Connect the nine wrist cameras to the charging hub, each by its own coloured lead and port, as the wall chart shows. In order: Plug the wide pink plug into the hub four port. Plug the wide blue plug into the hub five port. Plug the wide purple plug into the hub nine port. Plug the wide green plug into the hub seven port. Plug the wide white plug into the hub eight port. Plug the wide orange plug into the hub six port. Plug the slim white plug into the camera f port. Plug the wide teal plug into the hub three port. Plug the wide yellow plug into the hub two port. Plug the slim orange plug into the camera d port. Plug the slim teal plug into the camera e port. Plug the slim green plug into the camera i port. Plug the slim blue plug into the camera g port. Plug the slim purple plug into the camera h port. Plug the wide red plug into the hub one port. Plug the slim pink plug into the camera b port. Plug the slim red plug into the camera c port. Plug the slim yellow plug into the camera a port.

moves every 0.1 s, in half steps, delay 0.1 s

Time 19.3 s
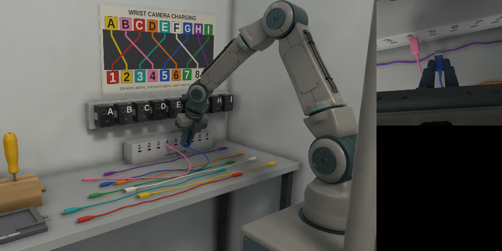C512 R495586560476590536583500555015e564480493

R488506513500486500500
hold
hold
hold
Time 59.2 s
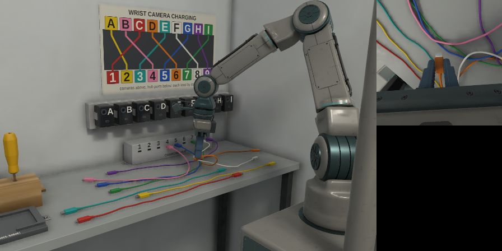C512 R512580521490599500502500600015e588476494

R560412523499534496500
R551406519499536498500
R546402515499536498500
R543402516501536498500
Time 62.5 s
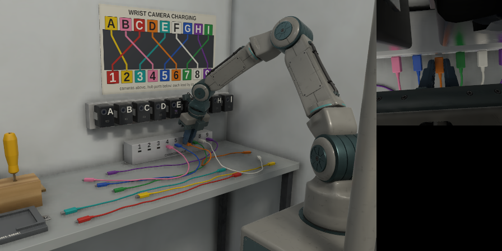C512 R499587572476592531579500562015e574489508

R483500522
R487500517
R489500516
R496500507
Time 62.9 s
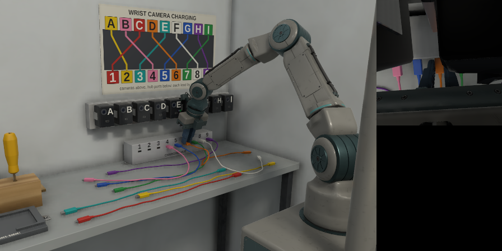C512 R498587574477593530579500561015e573490510

R502500499e508492494
R503500497
hold
hold
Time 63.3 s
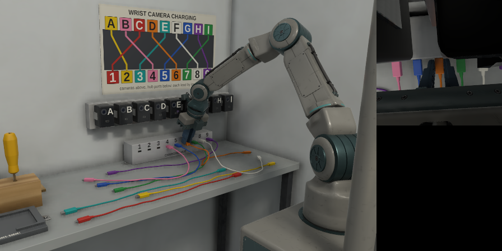C512 R498587574475591532579500562015e574489509

R502500499498500499510
R502500499500500500507
hold
hold
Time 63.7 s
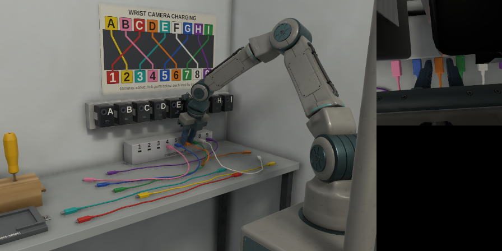C512 R498587574475591532579500561022e575489509

R501498498498502499500
R504488495500508500500
R512476489500514500500
R538470482500518500500
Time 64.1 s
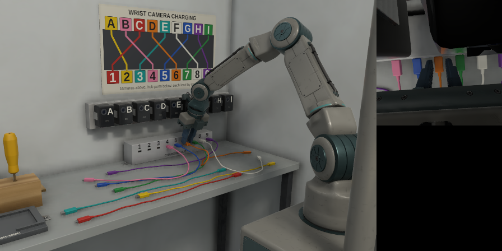C512 R499585573476591533581500559022e574487506

R569470478500524500500
R591476478502524501500
R599484480500522500500
R606490486500522500500
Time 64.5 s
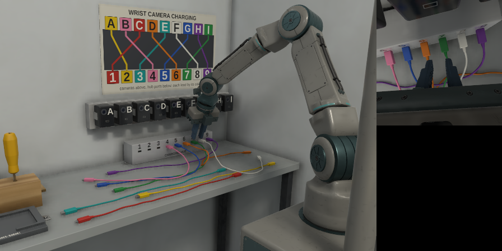C512 R514580568482591537589500545022e581478495

R608494493500524500500
R607496497500526500500
R608500502500526500500
R608506502500526500500
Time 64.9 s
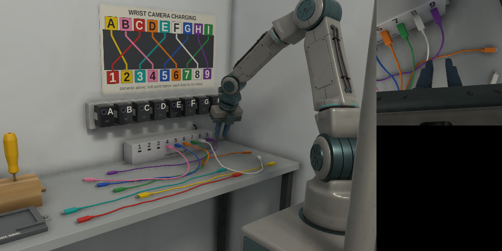C512 R536579567488591540596500528022e587472485

R606512499500526500500e524492480
R604520499500524500500
R599528497500524500500
R580532496501522498500
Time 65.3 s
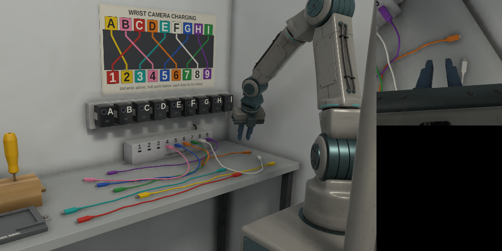C512 R558582567495591541599501510022e591471482

R559534496501518498500
R532532499500514500500
R510526501500510500500
R499516502
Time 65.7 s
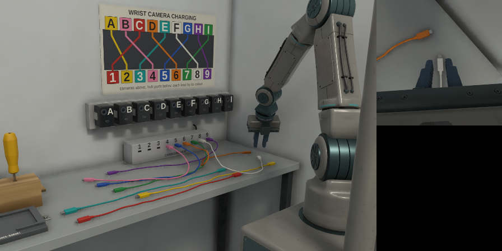C512 R569589567500591542600500498022e590472484

R500506500500502500500
hold
hold
R499514496501500498496
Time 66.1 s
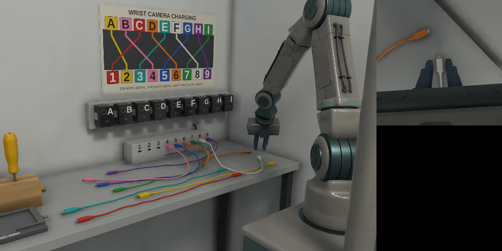C512 R569590567501591542600500497022e589472485

R500528492501498498500
R500532492
R502526494
R501522496
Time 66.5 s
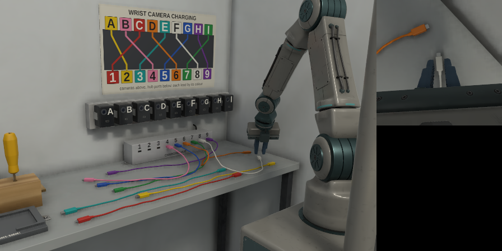C512 R569595565502591542600499498018e586473487

R498518499
R500510500
R500504500
hold
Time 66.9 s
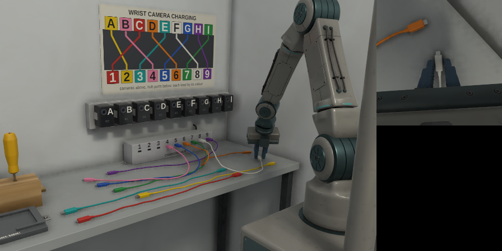C512 R569598565502591542600499497018e584474489

R500500500500500500482
hold
hold
hold
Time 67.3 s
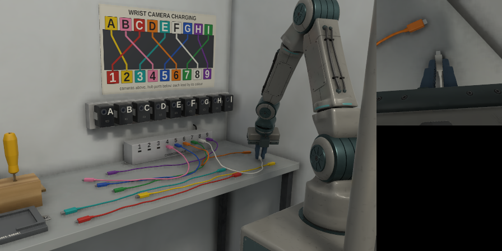C512 R569598565502591542600499497012e584474489

R500498500500498500500
R501488498500492500500
R499472498500486500500
R484448499500480500500
R460426501500478500500
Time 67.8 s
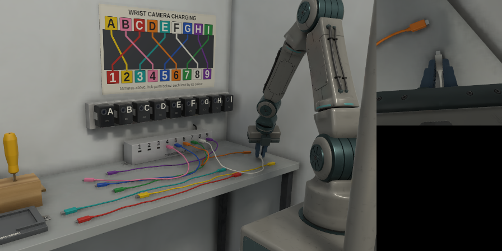C512 R569594565499591542600499504012e590472485

R441414502500478500500
R430414505500480500500
R419424508500478500500
R409436507500476500500e501500498
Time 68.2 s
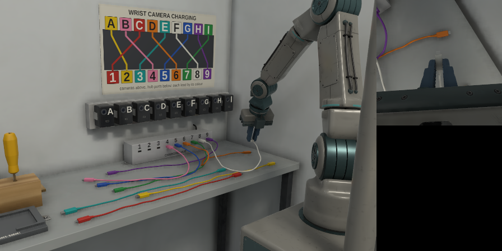C512 R556577566492590542598499520012e592469478

R398454508500474500500
R391468509500472500500
R387470509500470500500
R391464511500472500500
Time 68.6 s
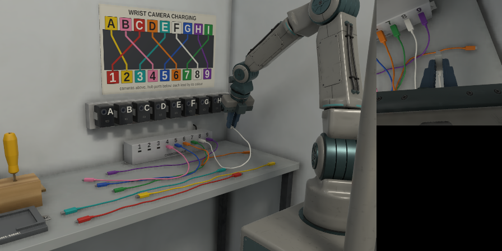C512 R534567567484591539592499539012e590472484

R399456511500474500500
R407454513502478501500
R425462514502482501500
R446476516500484500500
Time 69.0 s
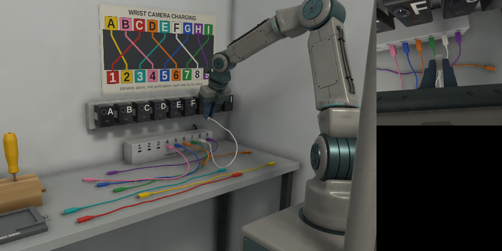C512 R513558569478591536584499554012e586475491

R468492518500486500500
R481502517499490502500
R490504512
R496502505502498501500
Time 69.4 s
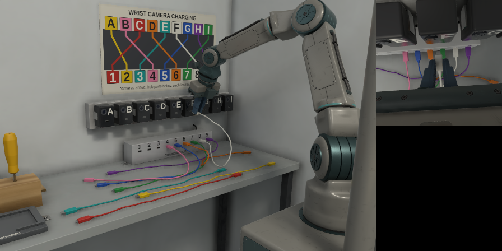C512 R507557573474591534579500562012e585478497

hold
R501498498500500500500
hold
hold
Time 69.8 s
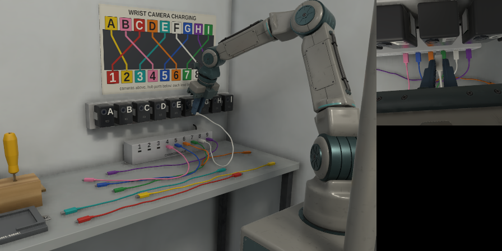C512 R507557573474590534579499562012e585478496

R500498508500502500500
R498496514500504500500
R493496517
R490498514e497512518
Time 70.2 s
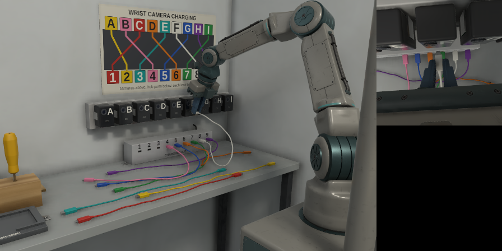C512 R507556575475590534580499560012e584479498

R490500514
R489500516
R486500519
R484500520
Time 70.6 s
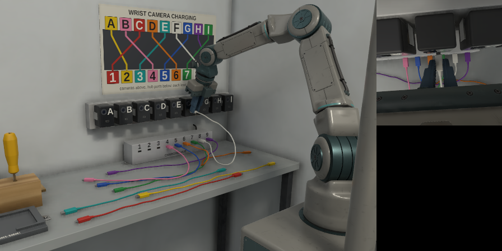C512 R505556577476591533580499560012e583482501

hold
hold
R496500507
R502500501
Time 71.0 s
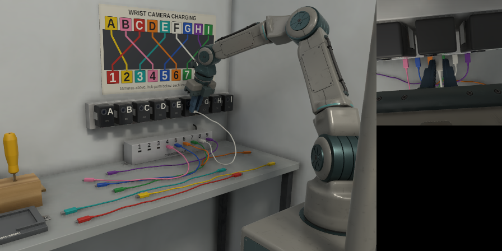C512 R505556577476592533580499560012e583482501

R502500499
hold
hold
R501500498500500500510
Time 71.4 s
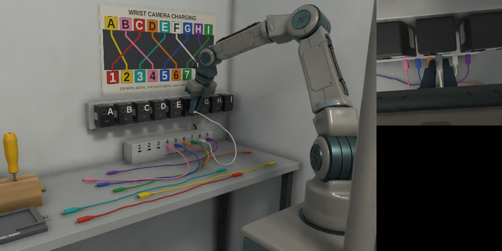C512 R505556577475590534580499561012e584481500

R501500498500500500507
hold
hold
R503494497498496499500
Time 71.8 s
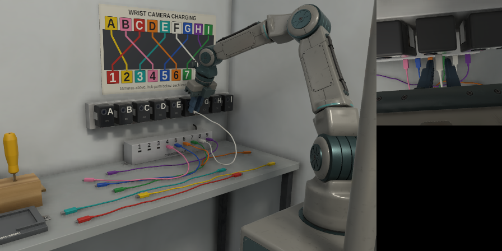C512 R505556577475590534580499560019e584481500

R510482488498490499500
R505480468500482500506
R490488441500474500500
R472502421500470500500
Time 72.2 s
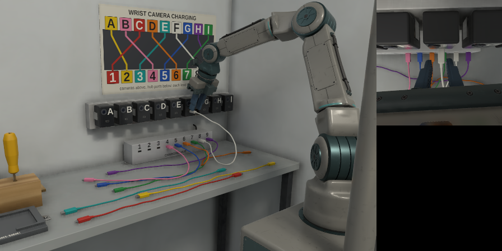C512 R505553570471591531572500570025e587478496

R459514409500472500500
R455522404498472499500e499488481
R451524403498472499500e496492486
R452526405500472500500e493494490
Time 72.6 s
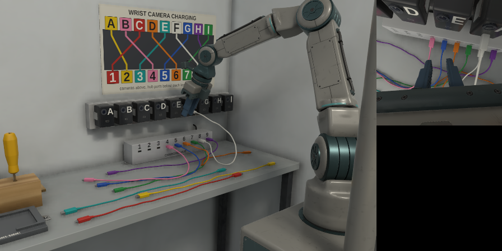C512 R496557551465591524556500583025e587475492

R449526402500472500500
R446524404500472500500
R446524406498472499500
R445524407498472499500
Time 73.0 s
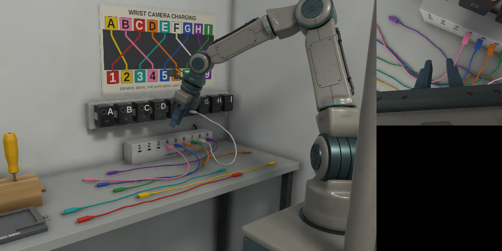C512 R485562530461591517538499593025e583475490

R445524407500472500500
R443524409500472500500
R441526408498472499500
R440526410498470499500e459520521
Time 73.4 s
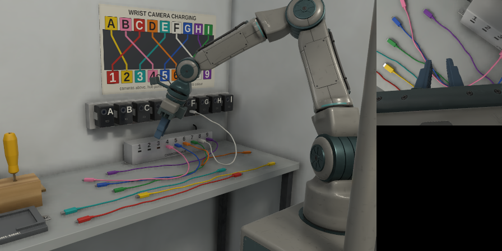C512 R473567511459591508518499598025e575477491

R442524411499470502500e455522520
R442524411499472502500e450522515
R440524410500472500500
R438524410500472500500
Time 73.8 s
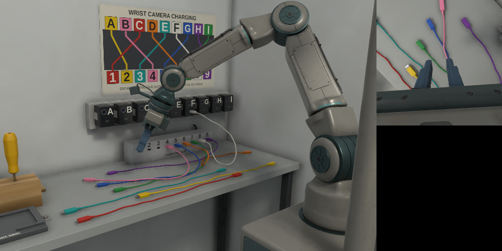C512 R460573492458591499497500600025e565481494

R438524412500472500500
R438524412499470502500
R438524412500470500500
R437524414500472500500
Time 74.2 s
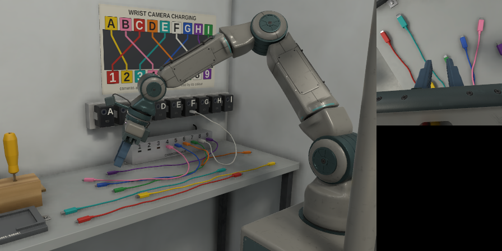C512 R447578473459591490476500597025e550488495

R435524413500472500500e425552500
R435524413499470502500
R435524415498470501500
R446526428500472500500
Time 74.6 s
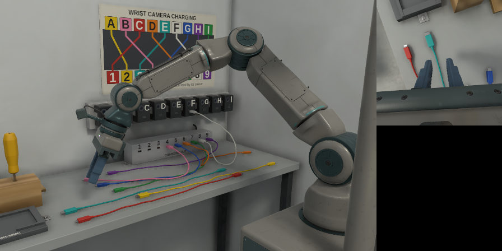C512 R434583455462591481456500590025e534500494

R461532454500472500500
R477532479499476502500
R488524497499484502500
R496514501500492500500
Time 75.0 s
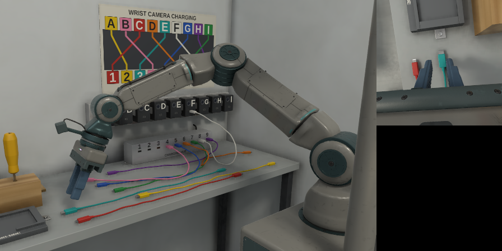C512 R428590449466591475442500581025e526509494

R500504500500496500500
hold
hold
R499512504500498500496
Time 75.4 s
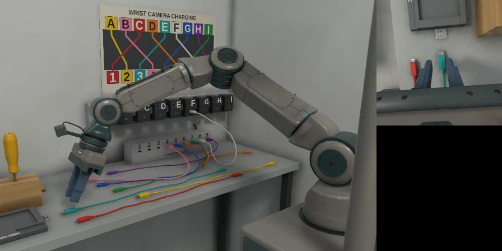C512 R428590449466591475440500580025e526510494

R496526507
R494530507500498500500
R498524501499498502500
R500520500
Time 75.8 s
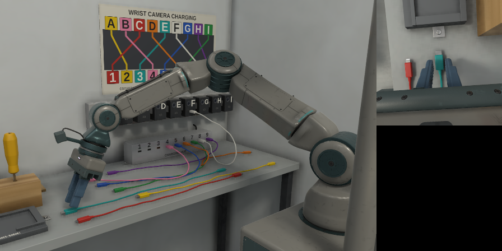C512 R427596449466591474439500579021e524513495

R499518502
hold
R500502500
hold
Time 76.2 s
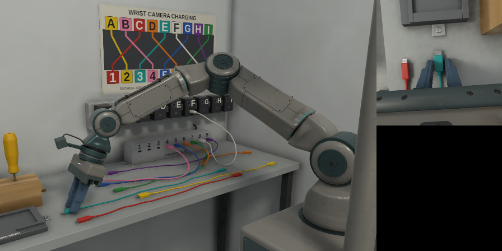C512 R427598449466590474439500579021e523514496

R502500501500500500479
hold
hold
R500500500
R499490498500504500500
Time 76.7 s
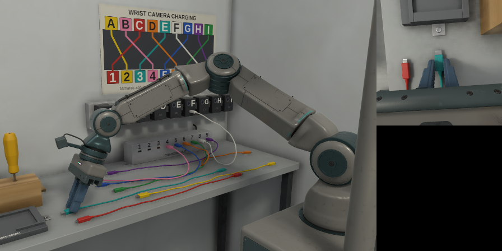C512 R427598450466590474439500579015e523514496

R497474495500510500500
R512460501500518500500
R538454519500526500500e543442496
R563456541500530500500
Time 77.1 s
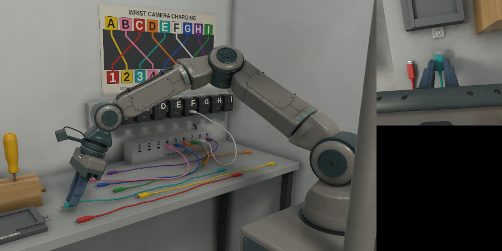C512 R430591450463590478449500586015e528506494

R578466553500528500500
R587474560501528498500
R591476561499528498500
R591474561498528499500
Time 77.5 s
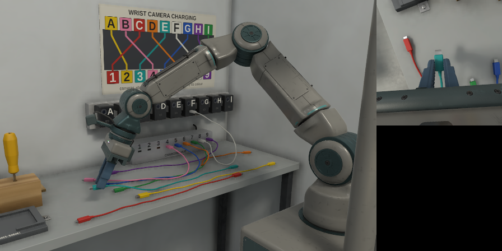C512 R447584462460590487468500595015e546490493

R589474561500528500500
R586474564501528498500e586448483
R583474567501528498500e584456482
R576472576501530498500e578464481
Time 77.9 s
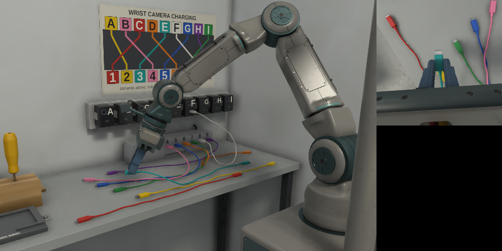C512 R465579476458590495488500599015e564479489

R564468583501530498500e571470479
R545464590500530500500e554480484
R530462598500530500500
R517460602500530500500
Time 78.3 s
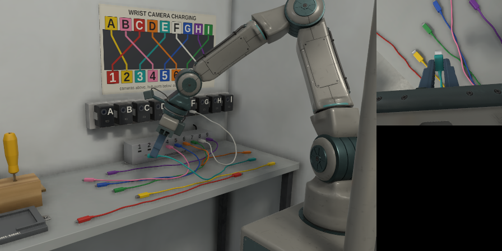C512 R476571495458591504510500599015e577474486

R506460604500530500500
R501466604500530500500
R501478606501532498500
R503498605500536500500
